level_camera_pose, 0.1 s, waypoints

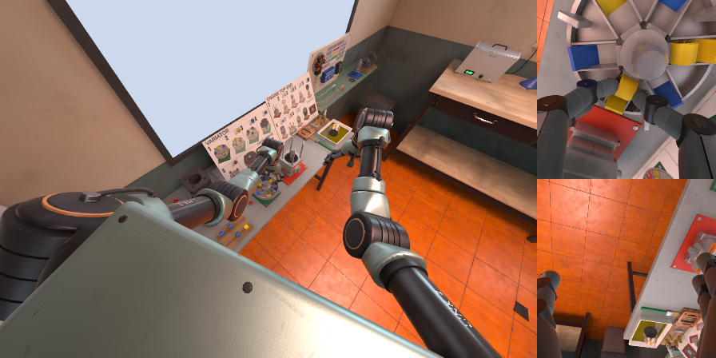R 299 562 432, 2 100 9, -90 -2 44, 126, tips 0 -75 146, 12 74 147, -12 74 147. L 11 764 508, -2 100 1, -94 -2 33, 25, tips 0 14 145, 12 -15 145, -12 -41 147. Base. Camera 854, 0 83 56, 100 0 0
R575641358502600509410498544126t500500500i500500500m500500500 L503691377498600501406498533025t500500500i500500500m500500500 B500500500

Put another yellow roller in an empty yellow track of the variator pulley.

L503691377498600501406498533012t500498500i500504499m500500501
